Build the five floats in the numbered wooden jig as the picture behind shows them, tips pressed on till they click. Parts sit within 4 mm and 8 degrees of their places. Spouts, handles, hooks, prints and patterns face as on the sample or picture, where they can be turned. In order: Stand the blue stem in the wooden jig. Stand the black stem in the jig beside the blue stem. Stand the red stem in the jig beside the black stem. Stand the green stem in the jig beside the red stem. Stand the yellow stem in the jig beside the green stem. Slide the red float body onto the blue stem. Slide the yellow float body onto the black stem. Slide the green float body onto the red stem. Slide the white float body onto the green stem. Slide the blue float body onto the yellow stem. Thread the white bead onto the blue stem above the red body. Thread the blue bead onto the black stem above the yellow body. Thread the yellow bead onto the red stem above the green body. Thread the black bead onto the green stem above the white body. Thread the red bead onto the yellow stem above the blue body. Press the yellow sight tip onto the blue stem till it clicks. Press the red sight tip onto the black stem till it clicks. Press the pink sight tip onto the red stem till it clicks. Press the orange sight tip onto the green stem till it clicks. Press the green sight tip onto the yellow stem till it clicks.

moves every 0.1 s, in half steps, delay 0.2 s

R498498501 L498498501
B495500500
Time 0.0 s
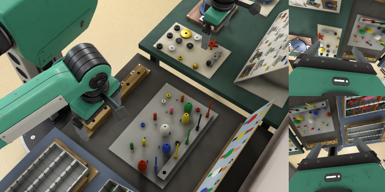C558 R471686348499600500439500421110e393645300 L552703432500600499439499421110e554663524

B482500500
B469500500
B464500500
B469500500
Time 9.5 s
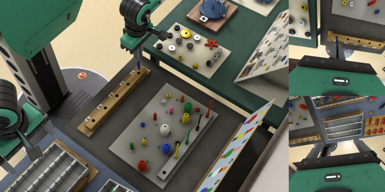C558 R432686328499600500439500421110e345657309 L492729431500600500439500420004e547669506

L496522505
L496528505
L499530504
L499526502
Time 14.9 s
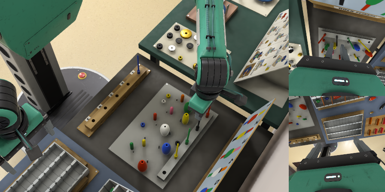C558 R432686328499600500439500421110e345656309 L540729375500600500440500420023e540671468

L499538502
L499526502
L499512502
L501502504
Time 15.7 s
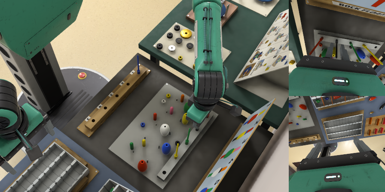C558 R432686328499600500439500421110e345656309 L540742375500600500440500420023e540677468

hold
hold
hold
L499480502
L499460504
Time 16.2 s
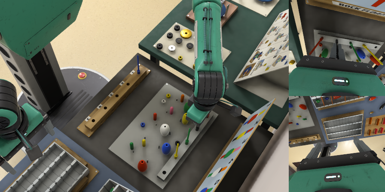C558 R432686328499600500439500421110e345656309 L540742375500600500440500420004e540677468

L496440505
L488434511
L465440527e507466521
L441458547
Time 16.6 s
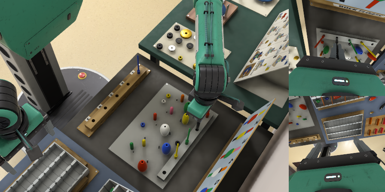C558 R432686328499600501439500421110e345656309 L540733375500600500440500420004e540674469

L422476563
L414492569
L411502570e511496543
L409506570
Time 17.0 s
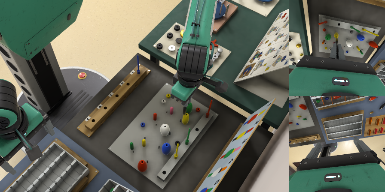C558 R432686328499600501439500421110e345657309 L526725386501600500439500420004e543668476

L407506571
L409508572
L409508572
L409508572e502504513
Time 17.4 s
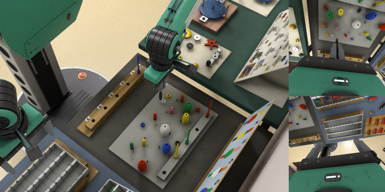C558 R432686328499600501439500421110e345657309 L508727400501600500440500420004e545668485

L415506565e504498509
L423506559e500498500
L443506546
L463502529
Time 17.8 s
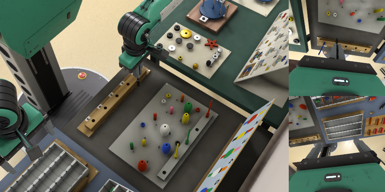C558 R432686328499600501439500421110e345656309 L489728414500600500440500420004e546668488

L481498515
hold
hold
hold
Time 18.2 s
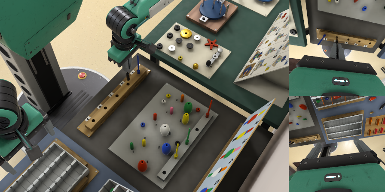C558 R432686328499600501439500421110e345656309 L482729419500600500440500420004e545668487

L497512503
L494524505
L496528505
L499528504
L499524502
